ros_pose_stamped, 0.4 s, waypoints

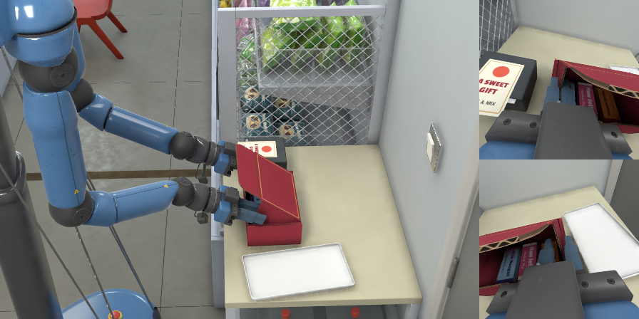R 523 -123 106, 91 -17 -39, -19 -98 -1, 22. L 556 67 106, 91 -15 -39, -16 -99 1, 7. Base. Camera 212 -1414 1407, 15 75 -64, 98 -20 -1
right_pose: {position: {x: 0.5232, y: -0.1226, z: 0.1062}, orientation: {x: 0.830, y: -0.081, z: 0.551, w: 0.047}}
right_gripper: {position: 0.0218}
left_pose: {position: {x: 0.5557, y: 0.0666, z: 0.1062}, orientation: {x: 0.831, y: -0.065, z: 0.551, w: 0.048}}
left_gripper: {position: 0.0067}
base: {forward: 0.0000, left: 0.0000, turn_left: 0.000}

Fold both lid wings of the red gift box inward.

right_pose: {position: {x: 0.4850, y: -0.1358, z: 0.1203}, orientation: {x: 0.858, y: -0.038, z: 0.511, w: 0.022}}
right_gripper: {position: 0.0000}
left_pose: {position: {x: 0.5571, y: 0.0674, z: 0.1049}, orientation: {x: 0.831, y: -0.064, z: 0.551, w: 0.049}}
left_gripper: {position: 0.0060}
base: {forward: 0.0002, left: 0.0001, turn_left: 0.000}
